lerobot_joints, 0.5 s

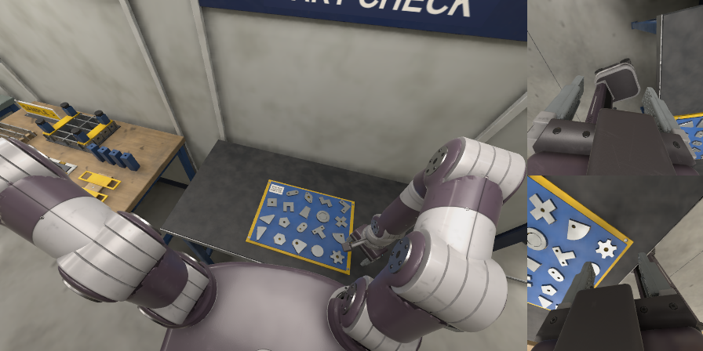R joints 24 16 46 118 -34 0 65, 277 -285 142, 1 0 -100, -82 -58 -1, 70. L joints 68 10 42 109 0 18 -11, 168 461 195, 0 0 -100, 84 -54 0, 94. Torso joints 867. Base. Camera 14 10 885, 59 8 -80, 13 -99 0
{"right_j1.pos": 24.2, "right_j2.pos": 16.0, "right_j3.pos": 46.5, "right_j4.pos": 117.5, "right_j5.pos": -34.0, "right_j6.pos": -0.5, "right_j7.pos": 64.6, "right_grip.pos": 74, "left_j1.pos": 68.3, "left_j2.pos": 10.3, "left_j3.pos": 42.4, "left_j4.pos": 109.4, "left_j5.pos": -0.4, "left_j6.pos": 17.8, "left_j7.pos": -10.8, "left_grip.pos": 100, "t1.pos": 867.3, "forward.pos": 0.0, "left.pos": 0.0, "turn_left.pos": 0.0}

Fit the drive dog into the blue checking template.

{"right_j1.pos": 24.6, "right_j2.pos": 16.3, "right_j3.pos": 45.2, "right_j4.pos": 118.4, "right_j5.pos": -34.1, "right_j6.pos": -0.1, "right_j7.pos": 64.4, "right_grip.pos": 74, "left_j1.pos": 68.3, "left_j2.pos": 10.2, "left_j3.pos": 42.4, "left_j4.pos": 109.5, "left_j5.pos": -0.4, "left_j6.pos": 17.8, "left_j7.pos": -10.7, "left_grip.pos": 100, "t1.pos": 867.3, "forward.pos": 0.0, "left.pos": -0.1, "turn_left.pos": 0.0}
